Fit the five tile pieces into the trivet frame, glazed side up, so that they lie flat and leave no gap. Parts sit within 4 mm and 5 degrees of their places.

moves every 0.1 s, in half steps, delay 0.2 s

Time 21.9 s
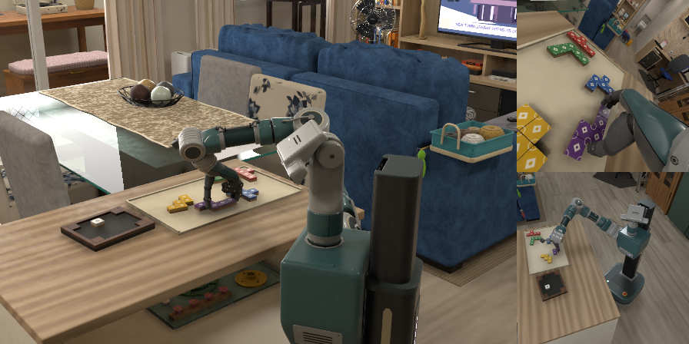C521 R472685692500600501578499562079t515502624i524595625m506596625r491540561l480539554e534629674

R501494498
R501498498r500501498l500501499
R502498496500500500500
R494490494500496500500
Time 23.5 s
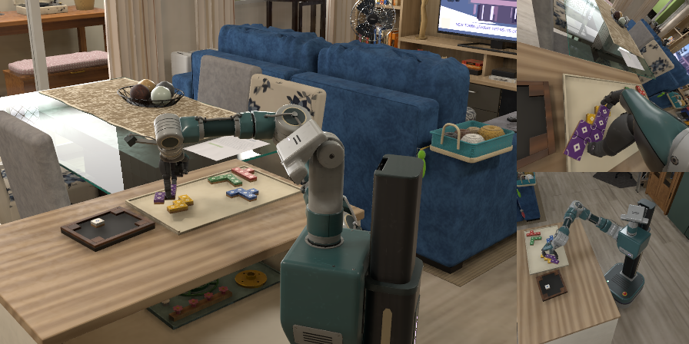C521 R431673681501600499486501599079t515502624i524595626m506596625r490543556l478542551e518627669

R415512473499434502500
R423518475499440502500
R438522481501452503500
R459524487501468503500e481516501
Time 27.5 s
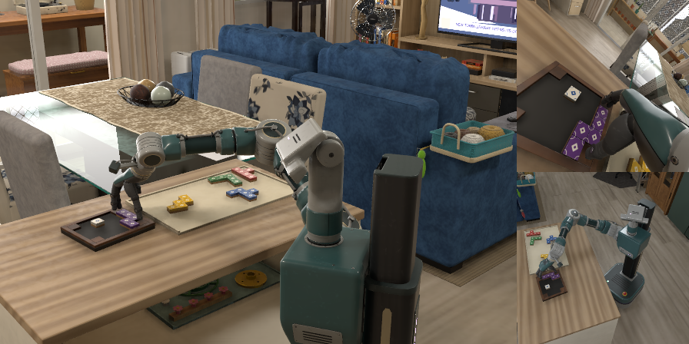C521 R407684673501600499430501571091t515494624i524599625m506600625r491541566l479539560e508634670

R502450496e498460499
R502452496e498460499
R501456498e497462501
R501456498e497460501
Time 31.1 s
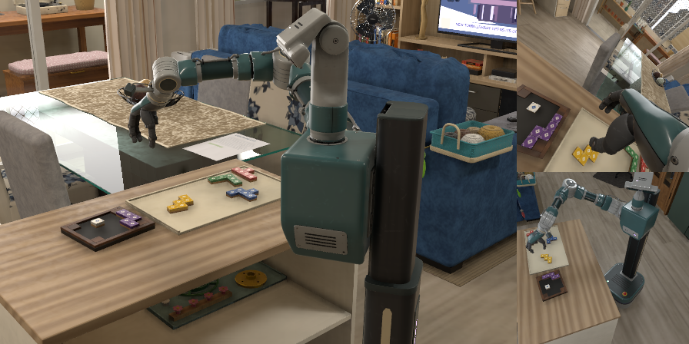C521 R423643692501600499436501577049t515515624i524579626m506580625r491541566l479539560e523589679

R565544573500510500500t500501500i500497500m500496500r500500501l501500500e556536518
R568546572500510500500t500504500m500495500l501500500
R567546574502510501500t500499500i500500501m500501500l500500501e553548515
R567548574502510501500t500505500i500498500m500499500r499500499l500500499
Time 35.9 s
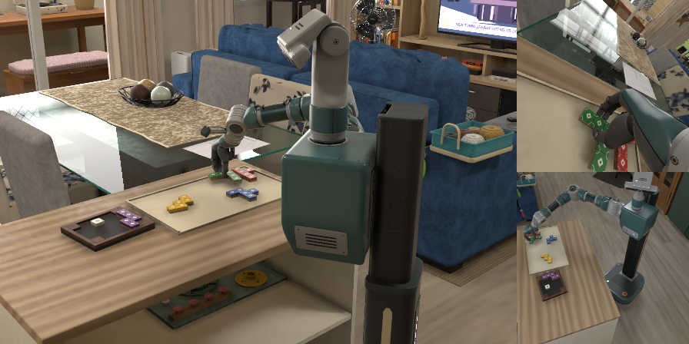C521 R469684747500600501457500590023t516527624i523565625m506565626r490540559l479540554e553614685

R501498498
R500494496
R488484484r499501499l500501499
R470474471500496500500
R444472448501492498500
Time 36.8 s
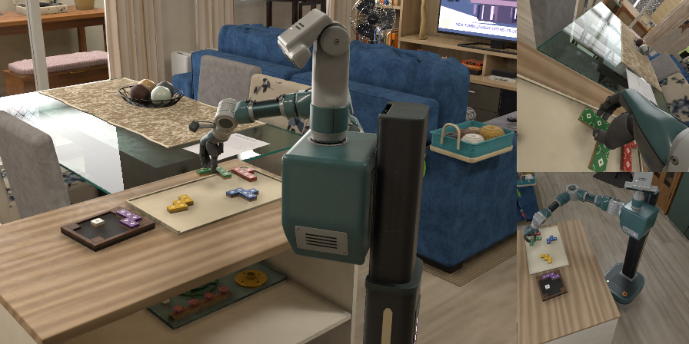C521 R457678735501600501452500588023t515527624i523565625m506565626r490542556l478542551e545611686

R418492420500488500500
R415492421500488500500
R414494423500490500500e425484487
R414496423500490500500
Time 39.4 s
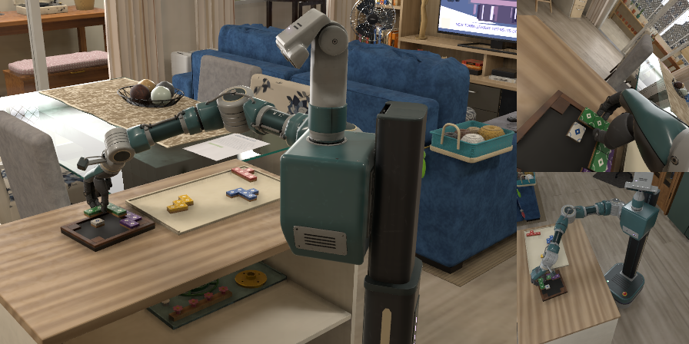C521 R388684674502600502428501570023t515527624i523565625m506565626r490542556l478542551e486612664

R504504497
R504504497
R504506497
R503504499
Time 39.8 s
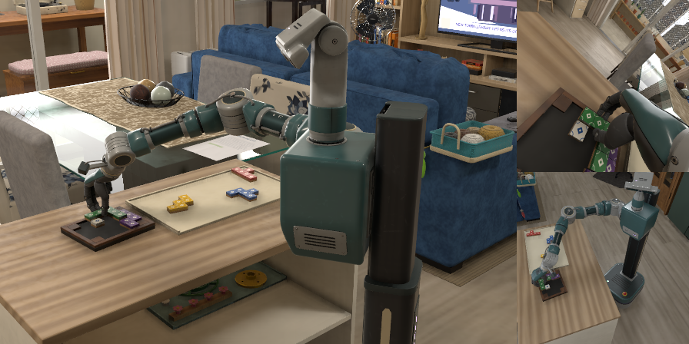C521 R388686674502600502427501569023t515527624i523565625m506565626r490542556l478542551e486613664

R502502501
hold
hold
hold
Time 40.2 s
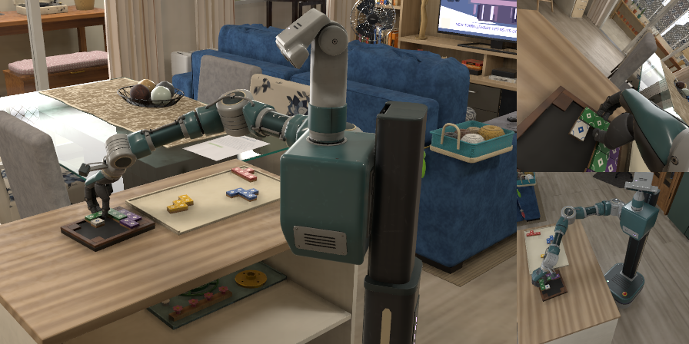C521 R388687674502600502427501569023t516527624i523565625m506565626r490542556l478542551e486614664

hold
Rt499510498i500496499m499493497r500501499
hold
R503498499
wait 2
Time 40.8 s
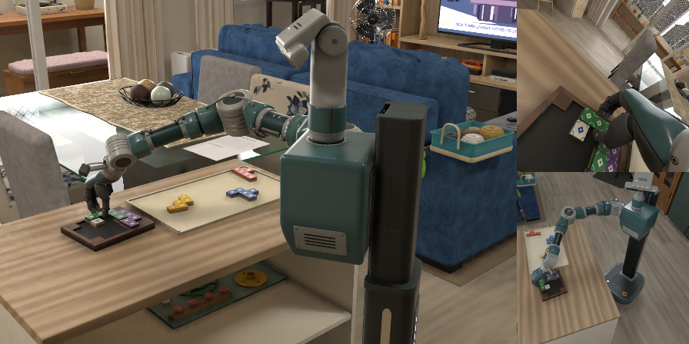C521 R388687674502600502427501569023t516527624i524565625m506564625r490543556l478542551e486614665

Rt499508498i500498499m500496498
Rt500502500i500499500m500499500
Rt500499500i500501500m500501500
Rt500498500i500501500m500501500
Rt500498500i500502500m500502500
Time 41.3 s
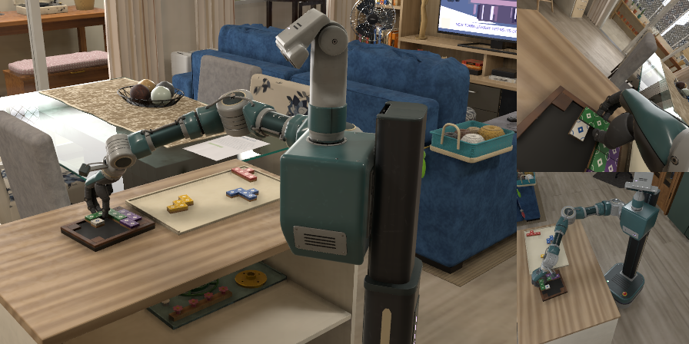C521 R388687674502600502427501569025t516525625i524565625m506565626r490543556l478542551e486614665

R502498496t500498500i500503500m500503500
Rt500496500i500505500m500506500r500499504l500498504
Rt499497500l500499503
Rt499498500r500498507l501498506
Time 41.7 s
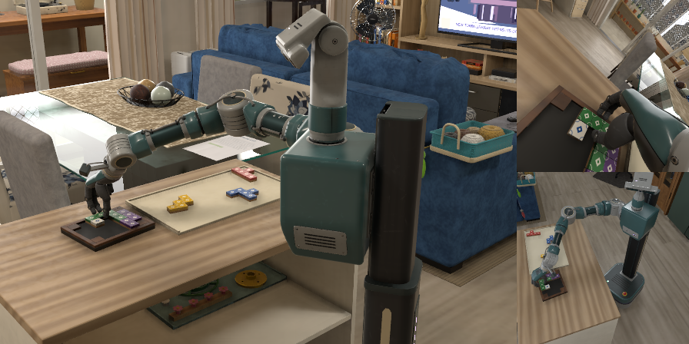C521 R388687675502600502428501569030t516523625i524569625m506568626r490542556l478541551e486614665

Rr500499504
Rl500500503
Rr500500502l500500502
Rt500501500r500500502l500500502
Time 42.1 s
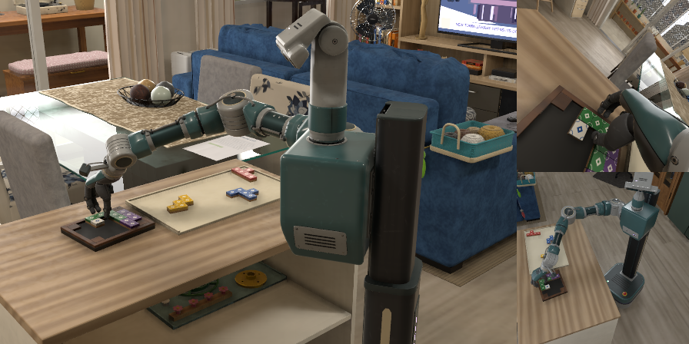C521 R388687675502600502428501569035t515521625i524571625m506572625r490541563l478540557e486614665

Rr500500502l501499502
Rr500500502
R502494496t500497500i500503501m500503500
R502476496t500492500i500509501m500509500e499484497
R509458500500496500500t500486500i500514500m500514500
R537454506500476500500t500486500i500513500m500513500
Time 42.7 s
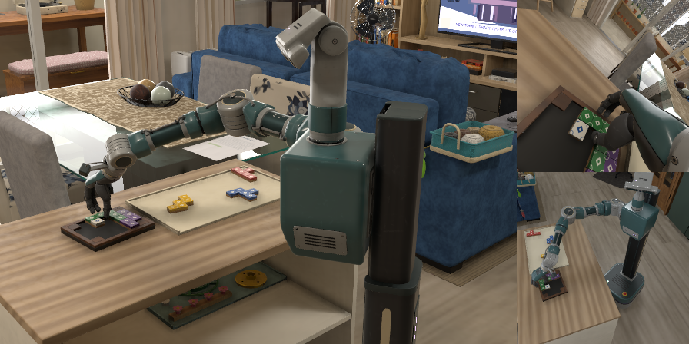C521 R388686674503600502428501569040t515519625i524574626m506575626r490540566l479539560e486612665

R570464517500456500500
R589476525499444502500
R592486524497440501500
R588492522497440501500e606510547
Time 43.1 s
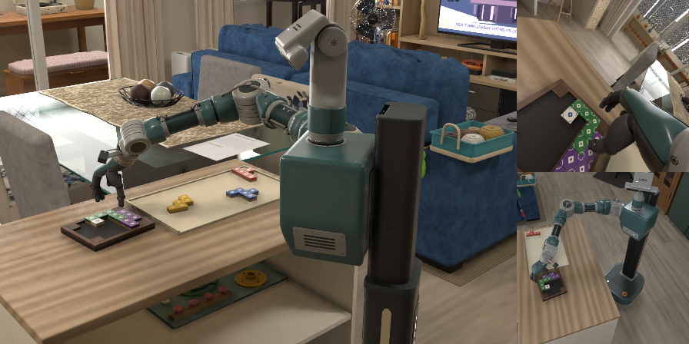C521 R400678678502600502412501547066t515506625i524587626m506587626r490540566l479539560e502608675

R588496522497440501500e598512537
R590500523498440499500e591520528
R590506523498440499500e586528521
R590510523498440499500e574530514
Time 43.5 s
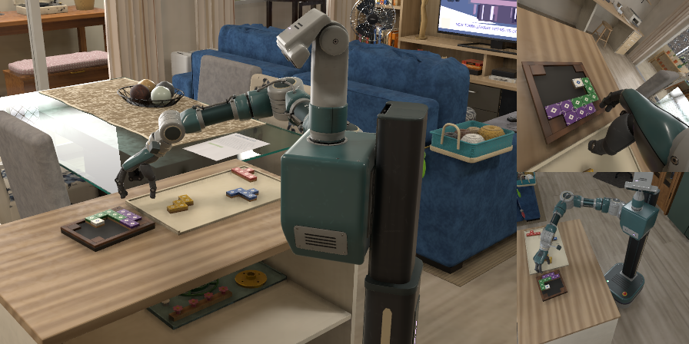C521 R418677683501600501400501506067t515505625i524587626m506587626r490540566l479539560e523610684

R586514521497444501500e561526510
R572516518497452501500
R554518513498464499500
R533520506500478500500
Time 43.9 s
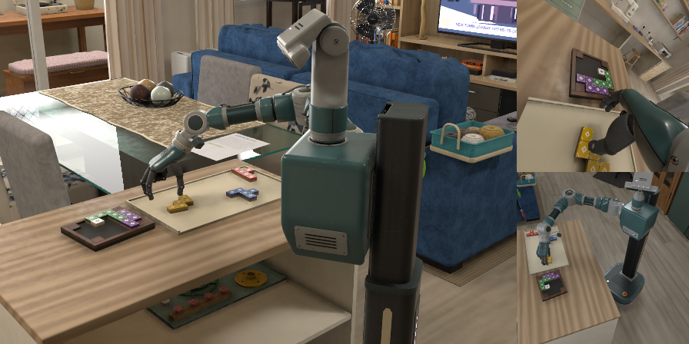C521 R435680688501600500406501467067t515505625i524587626m506587626r490540566l479539560e537615686

R519518503500488500500
R509510500
hold
hold
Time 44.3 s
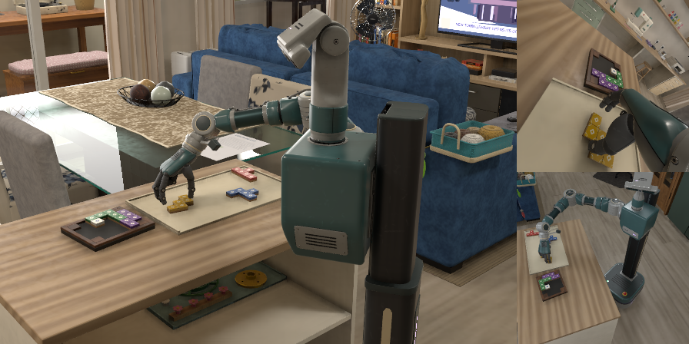C521 R440684689501600500410501457067t515505625i524587626m506587626r490540566l479539560e539617686

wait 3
R500498496
hold
hold
R501502498
R499514497501500498500
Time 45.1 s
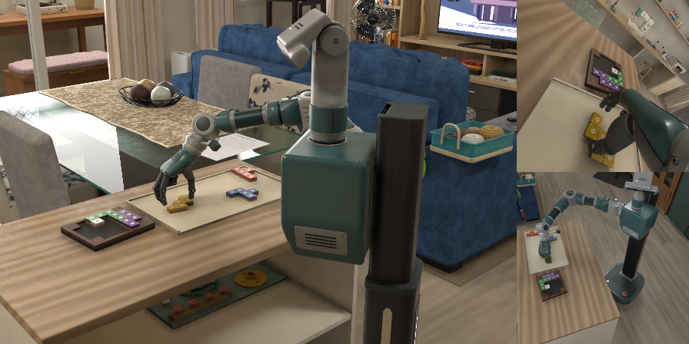C521 R440684689501600500410501457067t515505625i524587626m506587626r490540566l479539560e539617686

R499524497
R499526497
R502520496
hold
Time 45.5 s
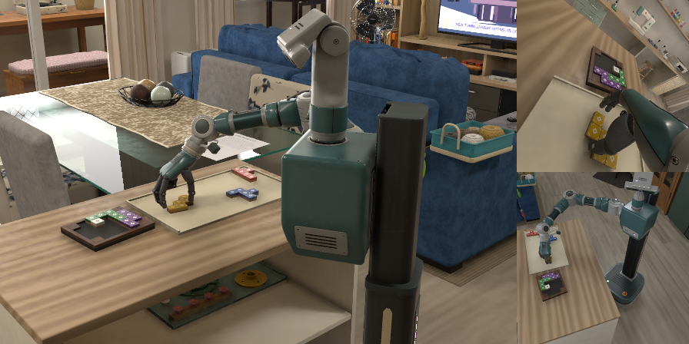C521 R440687689502600500410502457067t515505625i524587626m506587626r490540566l479539560e538619686

R502500496
R501498498
hold
Rt500501500i500499500m500497500
Rt500504500i500497500m500495500
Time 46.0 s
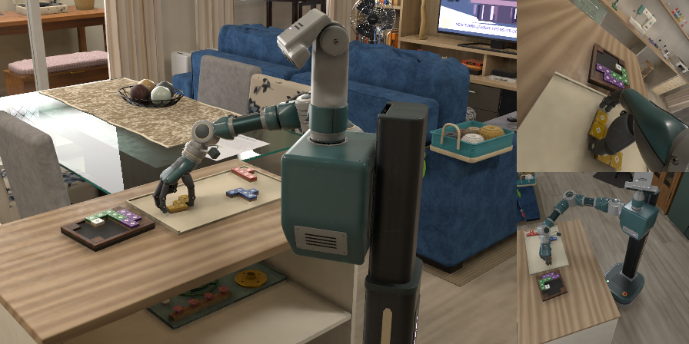C521 R440689689502600500410502457067t515505625i524587626m506587626r490540566l479539560e537619686

hold
Ri500497500m500495500
Rt500503500i500497500m500495500
Rt500503500i500496500m500495500
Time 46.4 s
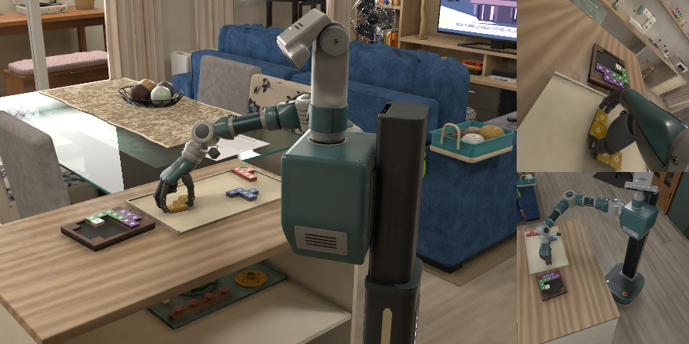C521 R440689689502600500410502457060t515509625i524584626m506582626r490540566l479539560e537619686

Rt500503500m500495500
Rt500503500i500496500m500499500
Rt500499500i500495500
Ri500494500
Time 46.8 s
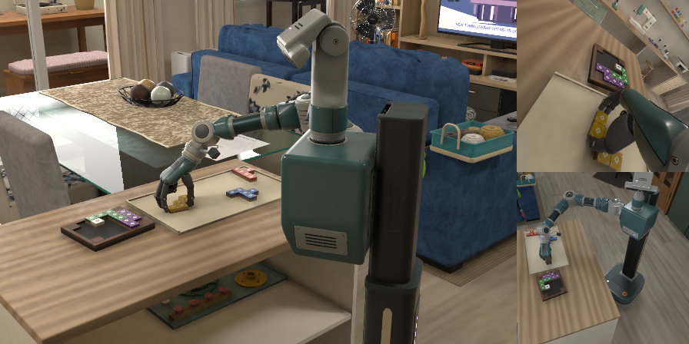C521 R440689689502600500410502457054t515510625i524580626m506579626r490540566l479539560e537619686

Ri500497500
Rt500506499i499498499m500497499
Rt501511499i499497499m500495499r500500498l500501498
Rt501514499i499495499m500494499r500500497l501500497
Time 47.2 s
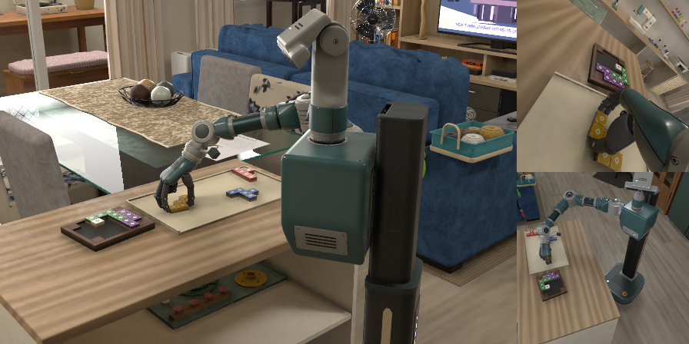C521 R440689689502600500410502457053t515509625i524577626m506578626r490540566l479539560e537619686

R502492496
R502484496t501513499i500493499m500493499r500500497l501500497
R502472496r500500497
R501468498l500500498
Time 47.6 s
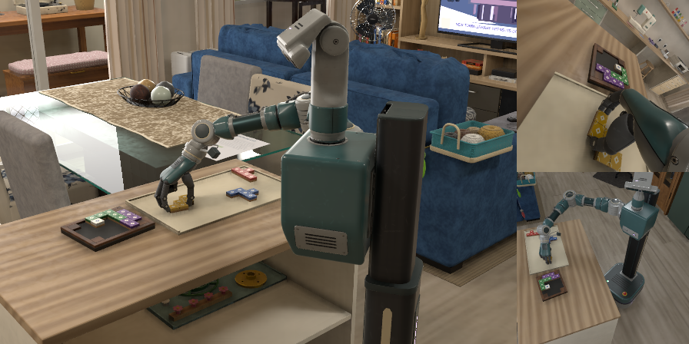C521 R440688689502600500410502457051t515512624i524577625m506578626r490540562l479539556e538619686

R501476498r500500497l500500498
hold
Rr500501497l500501498
hold
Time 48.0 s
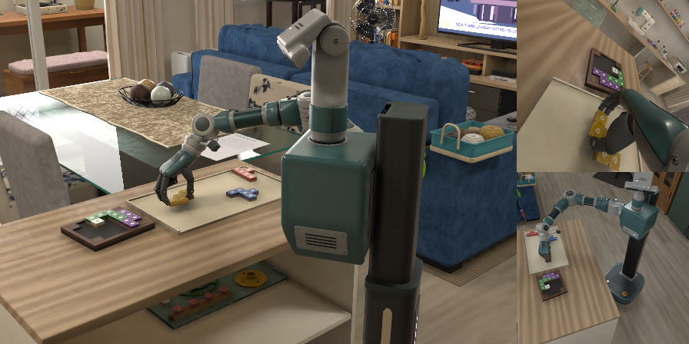C521 R440684689502600500410502457051t515511624i524577625m506577626r490540559l479539554e539618686

R500494496
R490482488500506500500m500493498r500501499l500501499
R474468477500516500500
R448462457502532501500e472474497
R428466439504548502500r499501499l500501499
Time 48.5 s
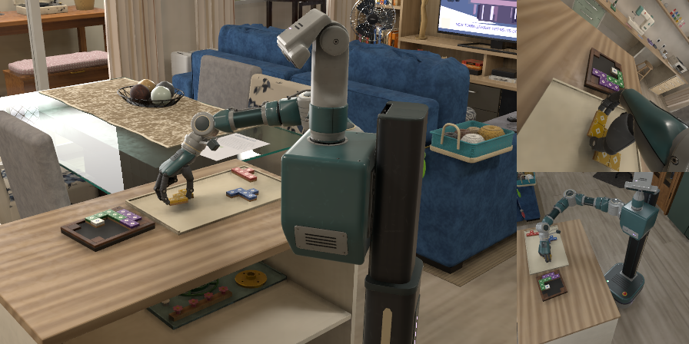C521 R438682688502600500408501460051t515511624i524577625m506577626r490541557l478541552e538617686

R415474430504556502500
R411482428503558499500
R411488428503558499500
R411492428504558500500
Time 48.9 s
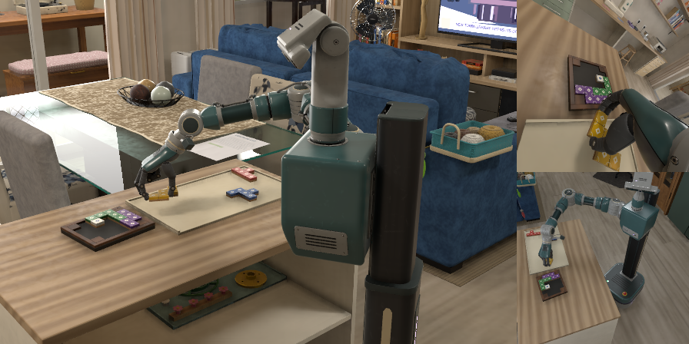C521 R423676676501600502400502493051t515511624i524577625m506577625r490542556l478542551e525610684

R413498429504558500500
R413504429504558500500e376488439
R413510429504560500500e371496422
R414514432504558497500e376504409
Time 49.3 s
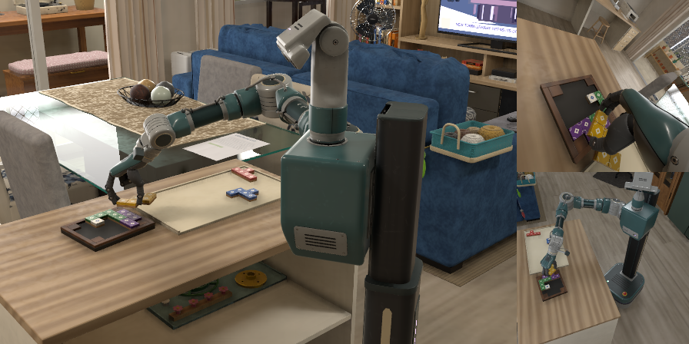C521 R404675662503600503406502534051t515511624i524577625m506577625r490542556l478542551e501605674

R431522443504546497500
R450524458503534499500
R472524476502522501500
R487520486500512500500
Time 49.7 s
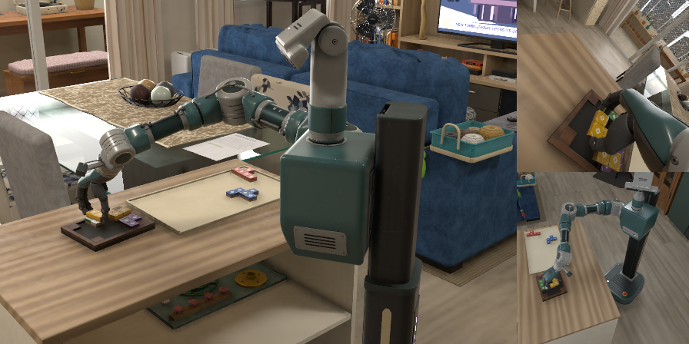C521 R388679649505600505424501565051t515511624i524577625m506577625r490542556l478542551e480607658

R497512494
hold
R501498498502500501500
hold
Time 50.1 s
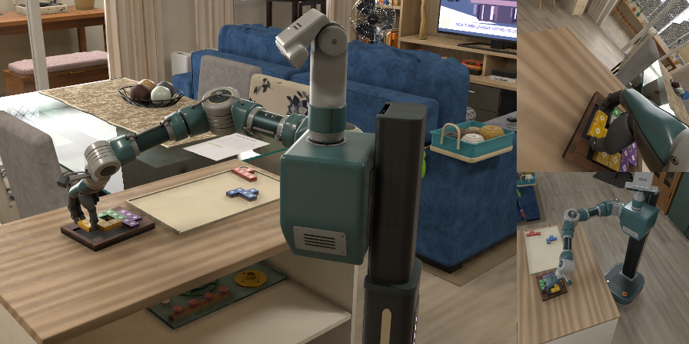C521 R385682647506600504430501571051t515511624i524577625m506577625r490542556l478542551e477610654

hold
R502510496
R502518496
R503520499
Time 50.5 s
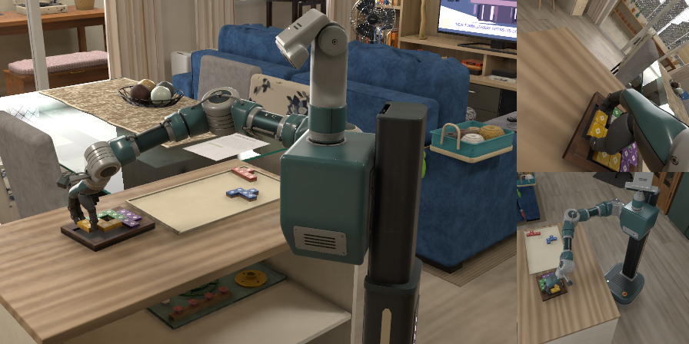C521 R385682647505600505430500571051t515511624i524577625m506577625r490542556l478542551e476610654

R503514499
R503510499
R502504496
hold
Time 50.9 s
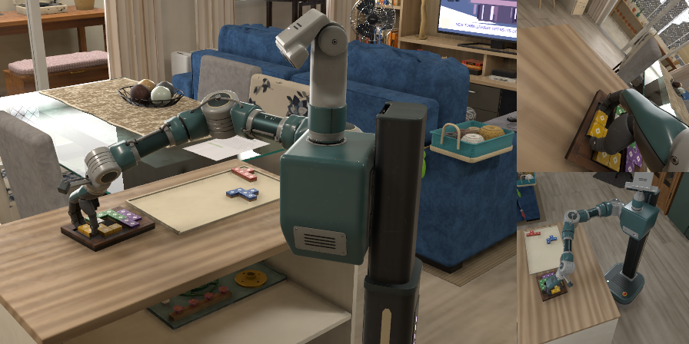C521 R385687647506600505430501571051t515511624i524577625m506577625r490542556l478542551e476612654

hold
hold
R501500498t500506500i500497500m500497499
Rt501500500i500499500m500499500
Rt500499500i500501500m500501500
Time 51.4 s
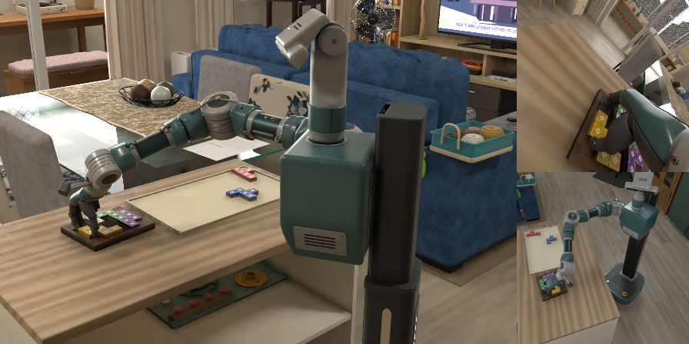C521 R385687647505600505430500571051t515511624i524577625m506577625r490542556l478542551e476613654

Rt500499500i500502500m500502500
Rt500499500i500503500m500503500
Rt500498500i500503500m500503500
Rt500497500i500507500m500507500r500500503l501498502
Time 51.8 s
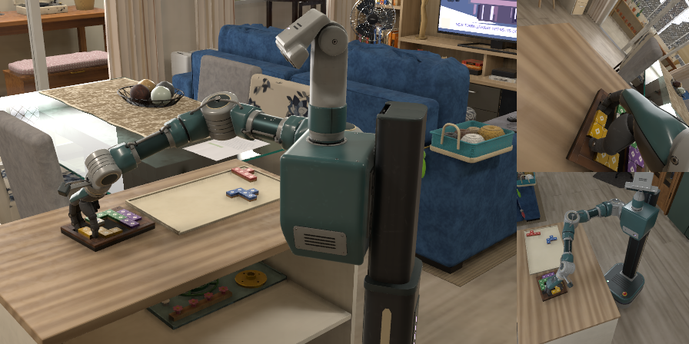C521 R385687647505600505430500571055t516509625i524579625m506579626r490542556l478542551e476613654

Rt500499500r500499504l500499503
Ri499504500r501497504l501498506
Rr500499505l500500504
Rr500500504l500500502
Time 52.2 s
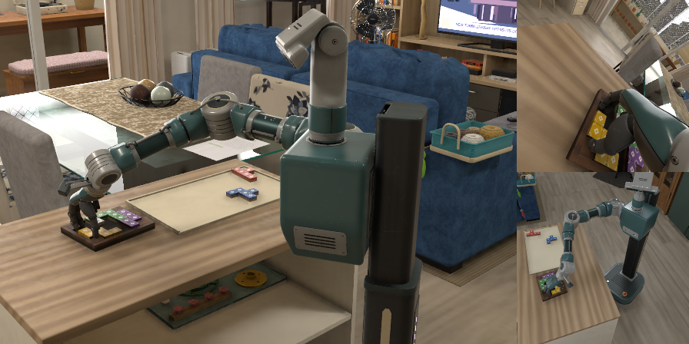C521 R385687647506600505430501571063t516507625i524585625m506586625r490541560l478540554e476613654

Rr500500504l500500502
Rr500500502
Rr500500502
Rl501500501
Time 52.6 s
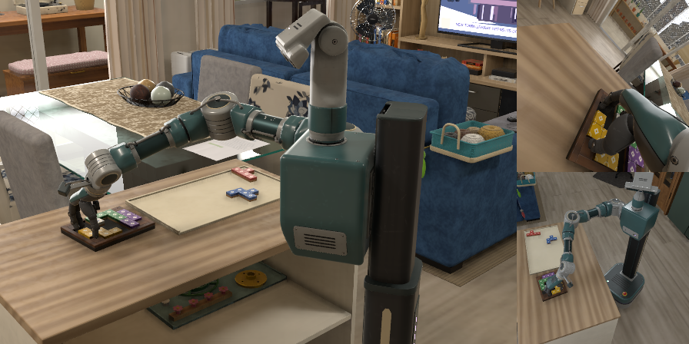C521 R385687647506600505430501571063t515508625i524585625m506586625r490540565l478540558e476613654

R502486496t500505500i500495500m500494500l501499502
R504464497t500511500i500489500m500489500r500500501
R519454515500508500500t499512500i500489500m500489500e515474515
R549464544499522502500t500504500i500498500m500498500l500500499e532470533
R573478568499534502500t500499500i500499500m500498500l500501500
